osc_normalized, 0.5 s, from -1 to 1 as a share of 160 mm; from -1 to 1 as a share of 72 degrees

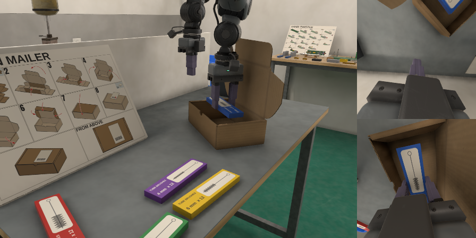R 458 -1 843, 0 0 -100, 98 21 0, 45. L 379 213 902, 0 0 -100, -74 -67 0, 0. Base. Camera 263 -841 1099, 6 94 -34, 100 -6 1

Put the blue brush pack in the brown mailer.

[0.003, -0.001, -0.433, -0.001, 0.003, 0.007, -0.19, 0.000, 0.000, 0.000, 0.000, 0.000, 0.000, 1.00, 0.000, 0.000, 0.000]
